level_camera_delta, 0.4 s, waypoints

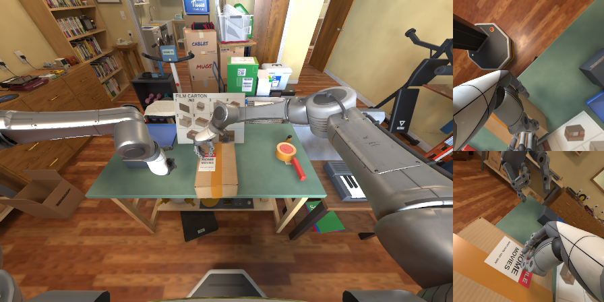R -96 530 489, 7 100 0, -100 7 -2, 13, tips 16 37 134, 25 68 136, 6 64 135, -11 64 131. L -227 459 408, 15 51 85, 2 -86 51, 36, tips 13 -15 134, 16 -87 135, 7 -47 80, -11 -43 71. Base. Head 0 46. Camera 1467, 0 72 70, 100 0 0

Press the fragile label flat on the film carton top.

R501521490499500500498t500500500i500496500m500500500 L453480513492500500517t499512499i500489500m500500500r500499500 B500500500
